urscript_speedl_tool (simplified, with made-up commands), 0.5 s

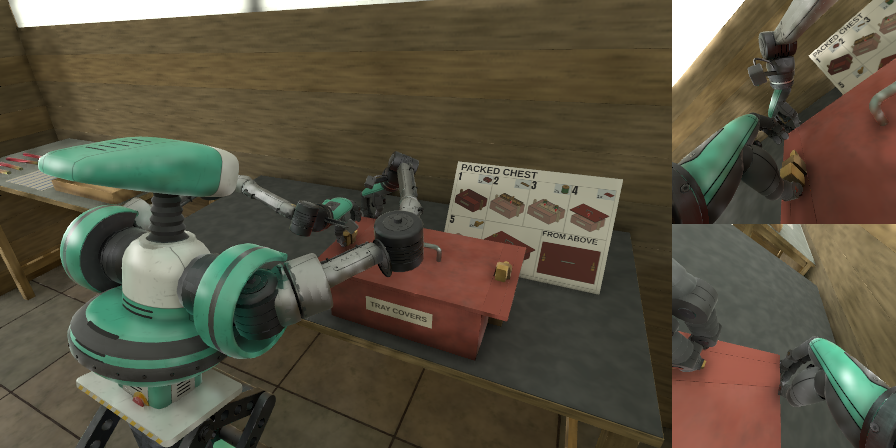R 79 567 1092, 1 100 0, -62 0 79, 3, tips 11 38 124, 24 56 125, 6 56 125, -10 40 66, -21 39 60. L 8 521 959, 23 87 44, -42 50 -76, 68, tips 13 -1 124, 23 -83 126, 7 -83 125, -10 -40 66, -21 -39 60. Base. Camera 1499, -3 47 88, 100 6 0

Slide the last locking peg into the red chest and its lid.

right: speedl(in_tool([0.000, 0.000, 0.000, 0.00, 0.00, 0.00]), a=5)
right: rq_move(226)
right: set_thumb([0.010, -0.002, -0.001])
right: set_index([0.000, 0.000, 0.000])
right: set_middle([0.000, 0.000, 0.000])
right: set_ring([0.000, 0.000, 0.000])
right: set_little([0.000, 0.000, 0.000])
left: speedl(in_tool([-0.001, -0.010, 0.005, 0.00, 0.00, 0.00]), a=5)
left: rq_move(115)
left: set_thumb([0.000, -0.008, -0.004])
left: set_index([0.000, 0.000, 0.000])
left: set_middle([0.000, 0.000, 0.000])
left: set_ring([0.000, 0.000, 0.000])
left: set_little([0.000, 0.000, 0.000])
set_base([0.000, 0.000, 0.000])
